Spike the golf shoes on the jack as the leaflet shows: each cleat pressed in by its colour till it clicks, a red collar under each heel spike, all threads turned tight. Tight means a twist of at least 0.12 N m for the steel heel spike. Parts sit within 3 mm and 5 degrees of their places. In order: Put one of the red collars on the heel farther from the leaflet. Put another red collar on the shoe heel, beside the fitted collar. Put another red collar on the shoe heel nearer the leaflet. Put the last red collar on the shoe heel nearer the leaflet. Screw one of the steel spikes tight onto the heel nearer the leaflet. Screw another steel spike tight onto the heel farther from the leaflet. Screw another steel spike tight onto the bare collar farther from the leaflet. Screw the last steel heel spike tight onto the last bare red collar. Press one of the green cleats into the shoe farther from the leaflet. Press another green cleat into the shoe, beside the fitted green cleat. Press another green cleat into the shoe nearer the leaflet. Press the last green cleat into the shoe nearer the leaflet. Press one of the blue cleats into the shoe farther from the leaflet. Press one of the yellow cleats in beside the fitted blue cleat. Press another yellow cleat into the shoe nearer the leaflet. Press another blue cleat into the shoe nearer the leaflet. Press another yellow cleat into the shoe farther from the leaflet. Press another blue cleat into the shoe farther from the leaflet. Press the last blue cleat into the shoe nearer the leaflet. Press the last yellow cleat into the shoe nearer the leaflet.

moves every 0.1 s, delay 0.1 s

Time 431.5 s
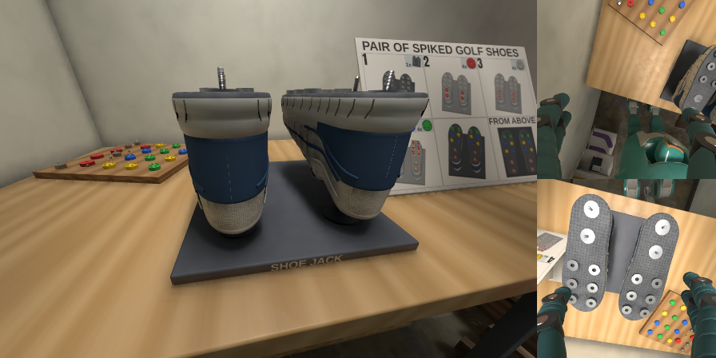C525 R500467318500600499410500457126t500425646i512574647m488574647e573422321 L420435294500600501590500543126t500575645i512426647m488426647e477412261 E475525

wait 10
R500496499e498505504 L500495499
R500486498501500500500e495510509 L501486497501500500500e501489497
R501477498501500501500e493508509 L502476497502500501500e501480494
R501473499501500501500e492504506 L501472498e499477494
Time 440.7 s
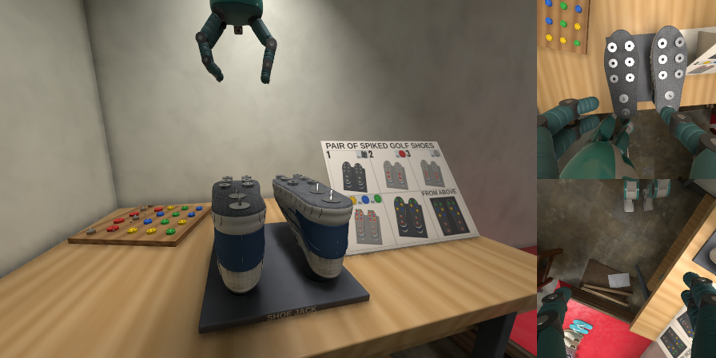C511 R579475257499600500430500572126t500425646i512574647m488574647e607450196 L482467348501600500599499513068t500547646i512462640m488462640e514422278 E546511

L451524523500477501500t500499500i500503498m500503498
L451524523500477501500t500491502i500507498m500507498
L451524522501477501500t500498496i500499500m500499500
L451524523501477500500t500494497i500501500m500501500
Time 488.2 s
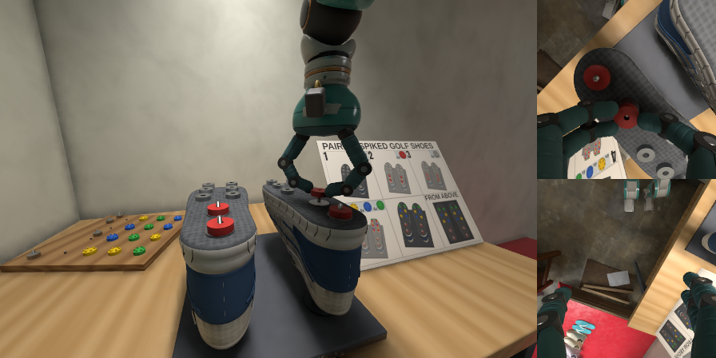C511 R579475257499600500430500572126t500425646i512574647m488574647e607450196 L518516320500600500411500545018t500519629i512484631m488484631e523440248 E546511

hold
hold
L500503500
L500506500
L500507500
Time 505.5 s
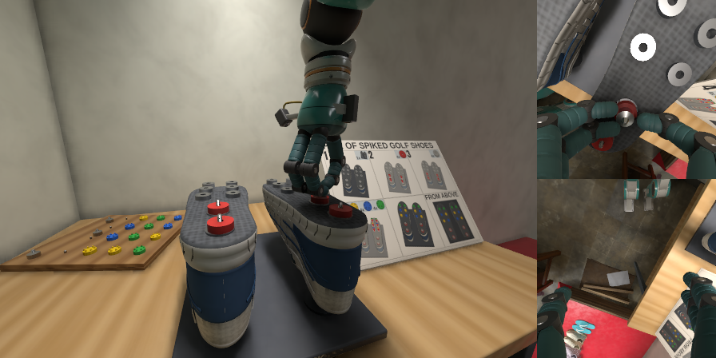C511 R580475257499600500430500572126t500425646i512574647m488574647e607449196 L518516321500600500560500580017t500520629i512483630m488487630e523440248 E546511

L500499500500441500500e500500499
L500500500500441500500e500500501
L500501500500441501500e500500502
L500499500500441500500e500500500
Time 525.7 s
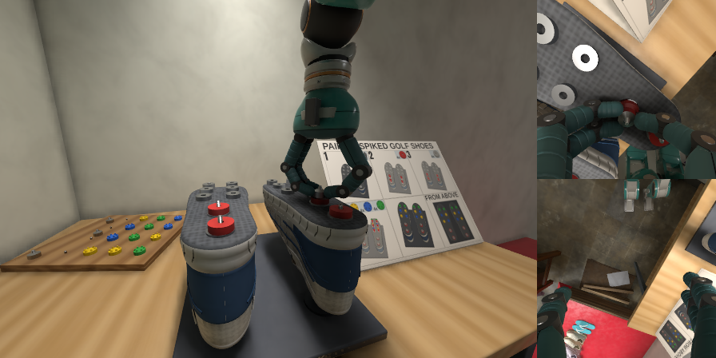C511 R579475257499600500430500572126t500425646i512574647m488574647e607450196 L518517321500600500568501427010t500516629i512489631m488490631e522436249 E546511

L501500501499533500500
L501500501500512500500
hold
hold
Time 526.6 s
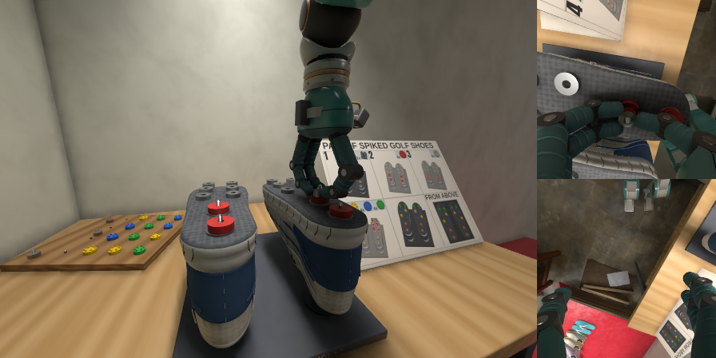C511 R579475257499600500430500572126t500425646i512574647m488574647e607450196 L518517321500600500540500408012t500518629i512489631m488489631e522435249 E546511

L501500500500450500500t500503500i500496500
L500500500500443500500t500502500m500497500
L500501500500441500500t500499500
L500501500500441500500t500499500i500498500e501503501
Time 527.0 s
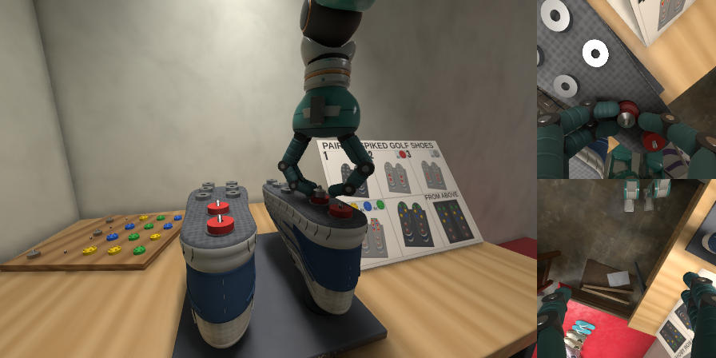C511 R580475257499600500430500572126t500425646i512574647m488574647e607450196 L518517321500600500591500459019t500521629i512485631m488485631e523439248 E546511

L500500500500441500500i500498500m500497500e500500501
L500499500500441500500t500499500e500500499
L500500500500441501500e500500500
L500500500500441501500e500500501
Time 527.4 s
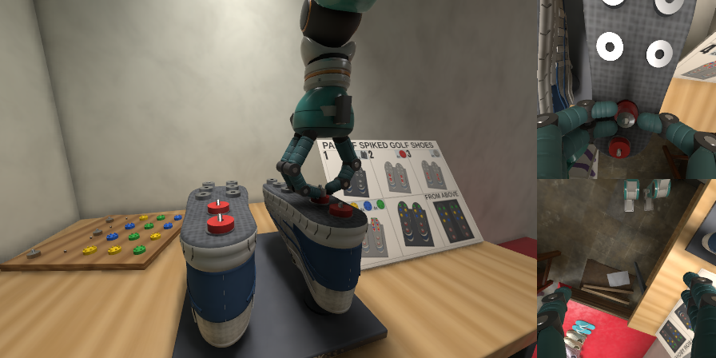C511 R579475257499600500430500572126t500425646i512574647m488574647e607450196 L518517321500600500583500555019t500519629i512483631m488483631e523441248 E546511

L500501500500441500500e500499501
L500500500501442500500e500501500
L500499500501441500500e500501499
L500499500500441500500e500499499
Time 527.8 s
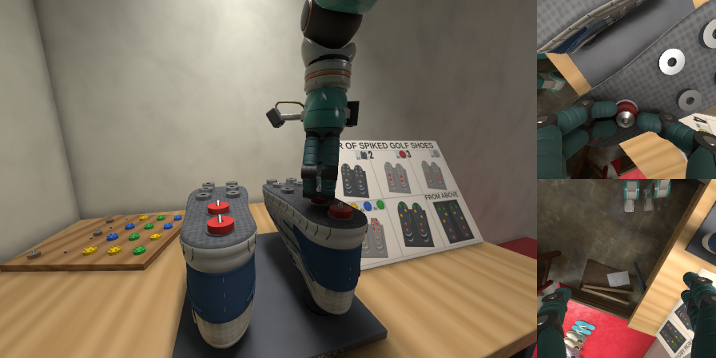C511 R579475257499600500430500572126t500425646i512574647m488574647e607450196 L518517321500600500510500600019t500519629i512483631m488482631e523441248 E546511

L500500500500441500500e500500502
L500500500500441500500e500500501
L500501500500441500500e500499501
L500501500500441500500e500500502
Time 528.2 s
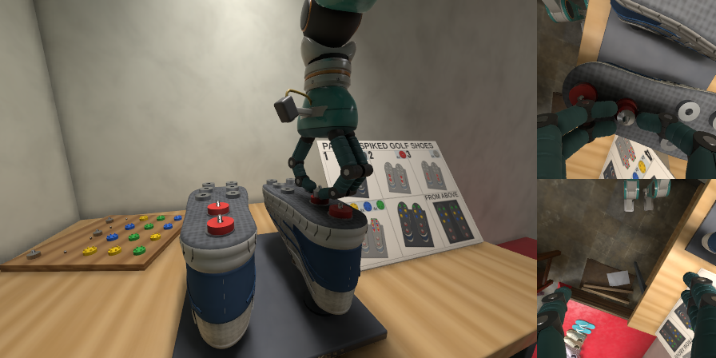C511 R580475257499600500430500572126t500425646i512574647m488574647e607449196 L518517321500600500437500578019t500519629i512483631m488482631e523440248 E546511

L500499501501441500500e499498500
L500500500500442500500
L500501499500441500500
L500501500500441501500
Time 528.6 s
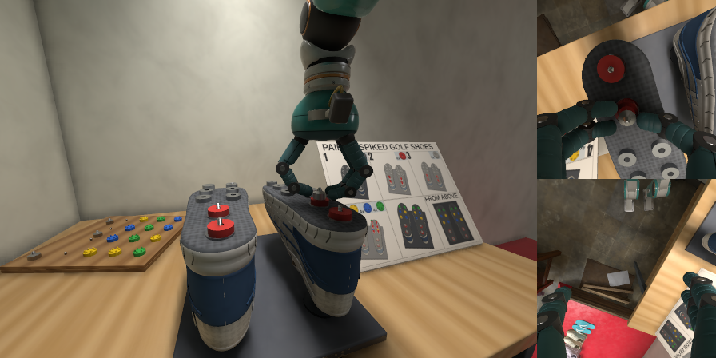C511 R579476257499600500430500572126t500425646i512574647m488574647e607450196 L518518321500600500400500500019t500519629i512483631m488482631e523442248 E546511

L500499500500441500500
L500500500500441500500
L500500500500441500500
L500500500500441500500
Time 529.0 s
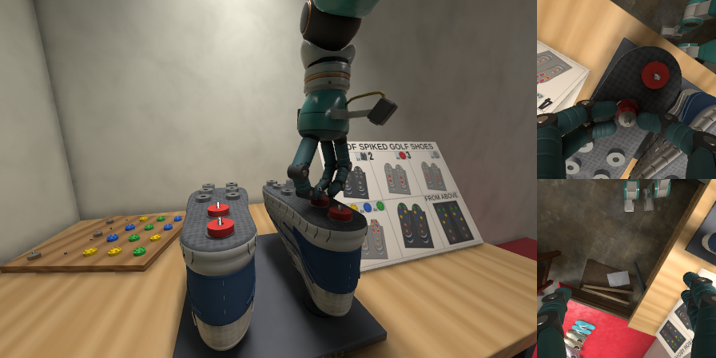C511 R579476257499600500430500572126t500425646i512574647m488574647e607450196 L518518321500600500437500422019t500519629i512483631m488482631e524442248 E546511

L500500500501445500500
L500500500501466500500
L500500500500488500500t500499500
hold
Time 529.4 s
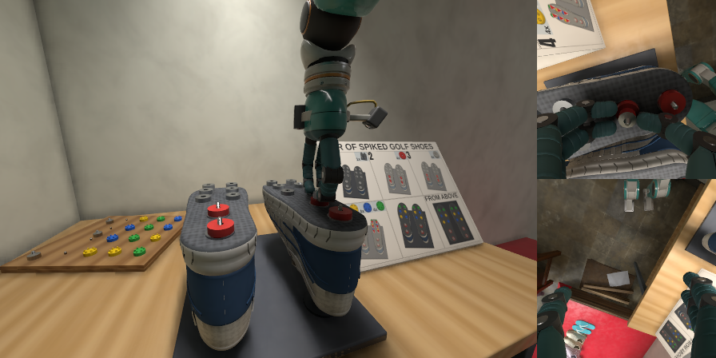C511 R579476257499600500430500572126t500425646i512574647m488574647e607450196 L518518321500600500496500400019t500519629i512483631m488482631e523442248 E546511

hold
L500500500500501500500i500504500m500505500
Li500505500
L500500500500501500500i500505500m500506500
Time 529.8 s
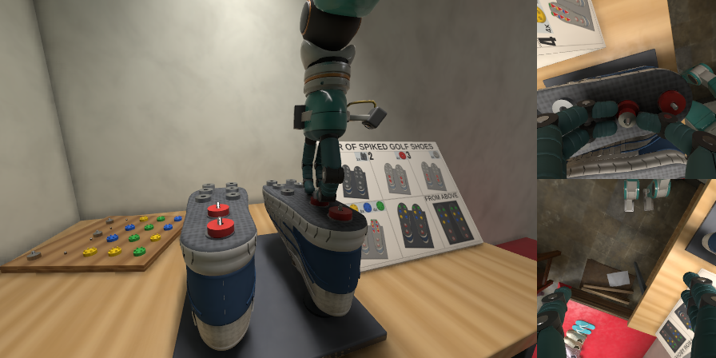C511 R579476257499600500430500572126t500425646i512574647m488574647e607450196 L518518321500600500496500400017t500519630i512484631m488484631e523442248 E546511

L500500500500502500500i500505500m500506500e499496501
L500500500500504500500i500505500m500506500
L500500500500507500500i500505500m500501500
L500499500500515500500t500499500i500501500m500501500
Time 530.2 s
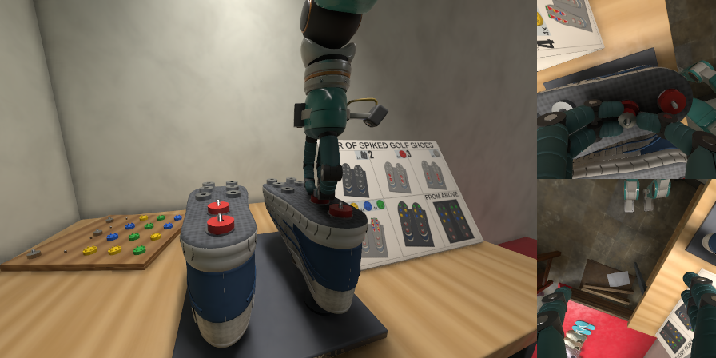C511 R579475257499600500430500572126t500425646i512574647m488574647e607450196 L518517321500600500491500400012t500519630i512490631m488490632e523440248 E546511

L500500500500525500500t500492496i500505497m500506496
L500500500500539500500t500487492i500509493m500511493e498493502
L500500500500550500500t500486492i500511493m500511493
L500500500499554500500i500511493m500512493e496489504
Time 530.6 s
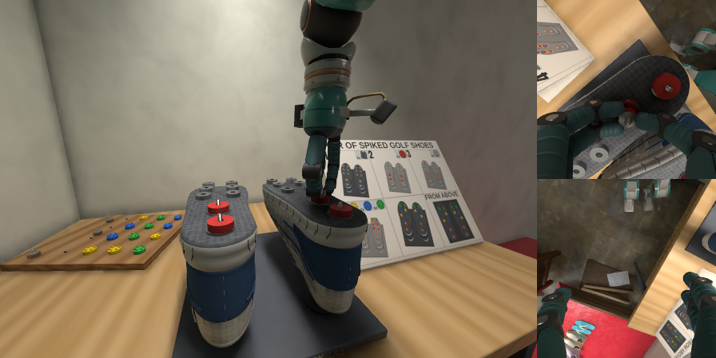C511 R580475257499600500430500572126t500425646i512574647m488574647e607450196 L518517321500600500447500415010t500517629i512490631m488490631e523438249 E546511

L500499500499555500500t500485492i500513492m500513492
L500500500500556500500t500484490i500515490m500514491e499496501
L500500500500556500500i500516489m500514490
L500500500500556501500e501501500
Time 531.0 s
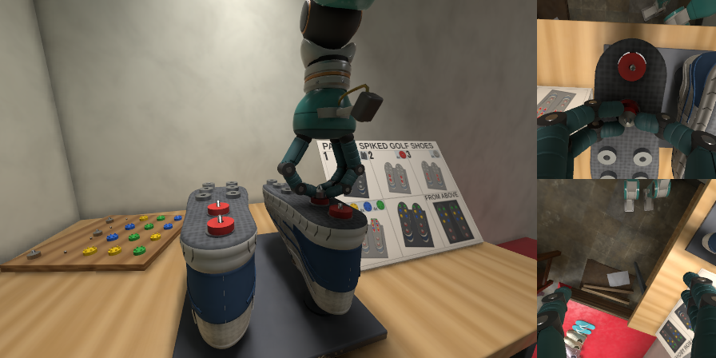C511 R579475257499600500430500572126t500425646i512574647m488574647e607450196 L518517321501600500402501482009t500516629i512489631m488491631e522435250 E546511

L499500500500556501500t500484490e501503500
L500499500500556500500t500483490i500516489m500516490e501502500
L500499500499555500500
L500499500499555500500e500499501
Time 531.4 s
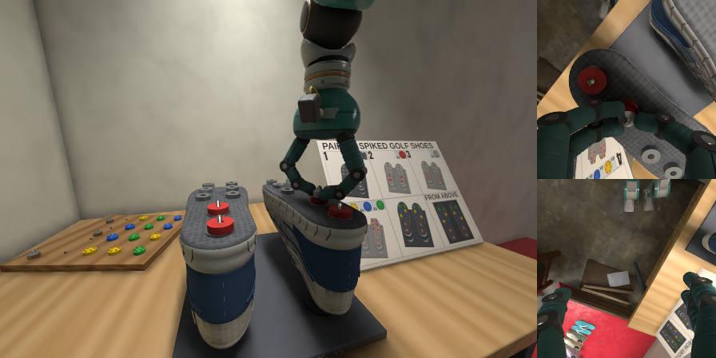C511 R579475257499600500430500572126t500425646i512574647m488574647e607450196 L518517321500600500421500562008t500516628i512490631m488491631e522436249 E546511

L500499501500556500500e501502500
L500499501500556501500
L500499501500556501500e500500500
L500499501500556500500e501502499
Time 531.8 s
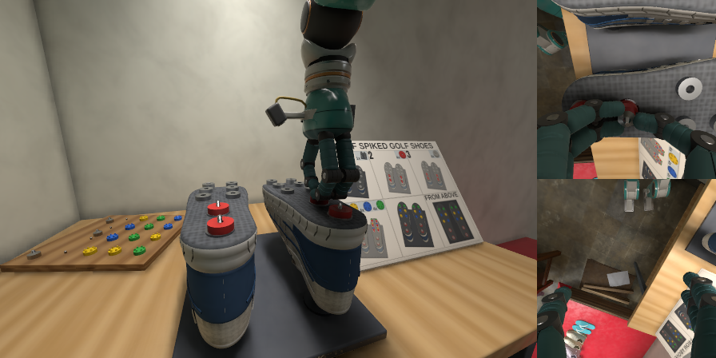C511 R579475257499600500430500572126t500425646i512574647m488574647e607450196 L518517321500600500493500600008t500515629i512490632m488490631e521435250 E546511

L500499501500556500500
L500499501500555500500e500500500
L500499502500555500500
L500499502501556500500e500500499
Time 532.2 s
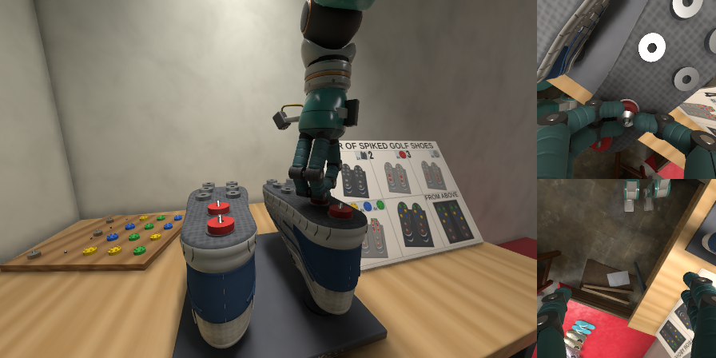C511 R580475257499600500430500572126t500425646i512574647m488574647e607450196 L518517320500600499570501572008t500515629i512490631m488490631e522435250 E546511

L500499502501552500500e501502498
L500499502500532500500
L500499502500512500500
hold
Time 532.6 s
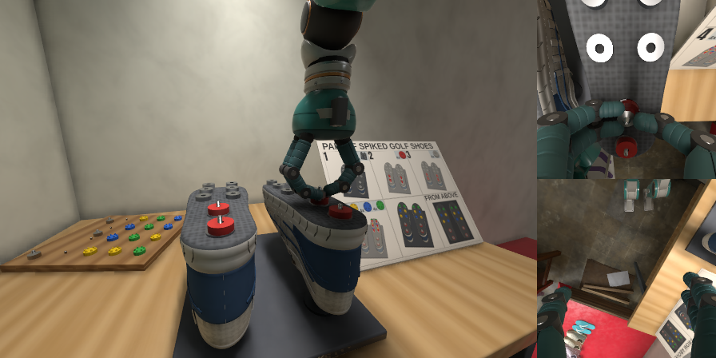C511 R580475257499600500430500572126t500425646i512574647m488574647e607450196 L518517320500600499598500519008t500515629i512490631m488490631e522436250 E546511

Lt500484491i500517488
L501499502501501500500
L501499502501511500500
L501499502501523499500e501502499
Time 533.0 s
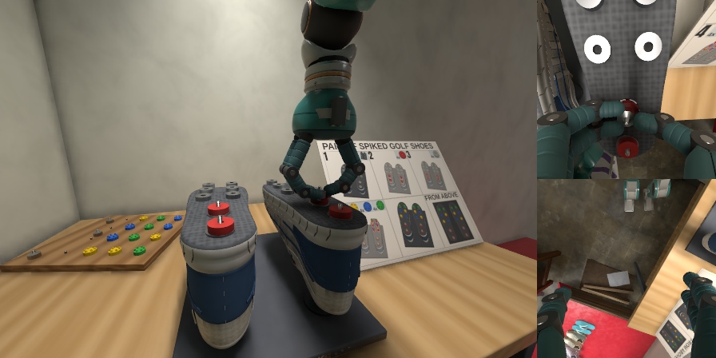C511 R579475257499600500430500572126t500425646i512574647m488574647e607450196 L518517320499600499599501515008t500515629i512490632m488490631e522436250 E546511

L501499502500537499500
L501499502500544500500e500500500
L501499502501530500500
L501499502501511499500
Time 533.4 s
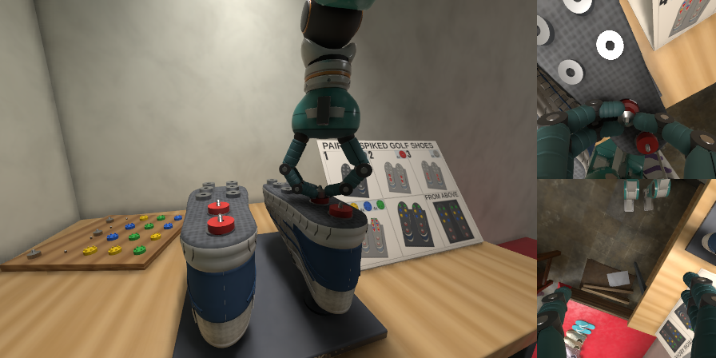C511 R580475257499600500430500572126t500425646i512574647m488574647e607450196 L518517320499600499593500463008t500515629i512490631m488490631e522435250 E546511

hold
hold
L501499502500511500500
L501499502500524500500e501501500
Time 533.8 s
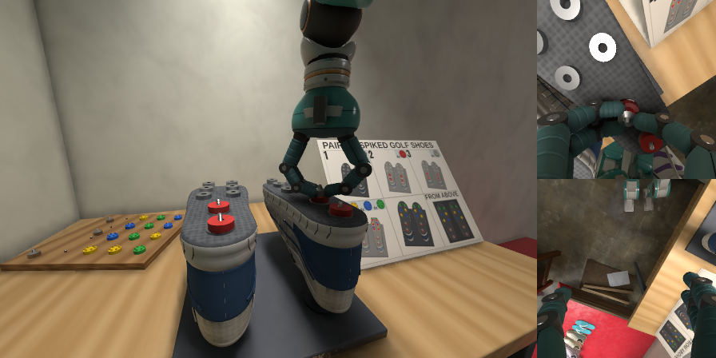C511 R579475257499600500430500572126t500425646i512574647m488574647e607450196 L518517321500600500590500457008t500515629i512490632m488491631e522435250 E546511

L501499502500532499500
L501499502501537499500i500518487m500517489e500500499
L502499502501540499500
L502499501500538500500e500500499
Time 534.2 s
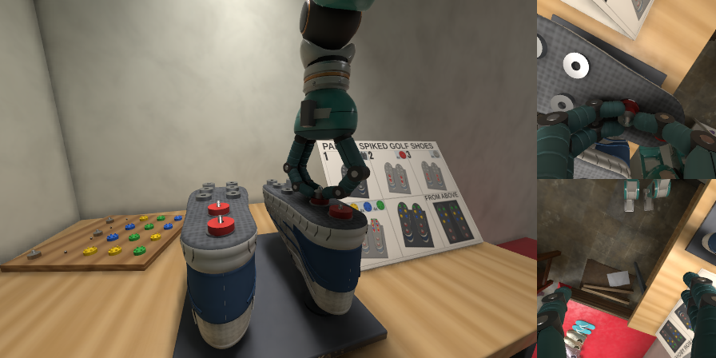C511 R580475257499600500430500572126t500425646i512574647m488574647e607450196 L518517321500600500558500419008t500516629i512490631m488491631e522436250 E546511

L502499501500523500500
L502499501500508499500
hold
hold
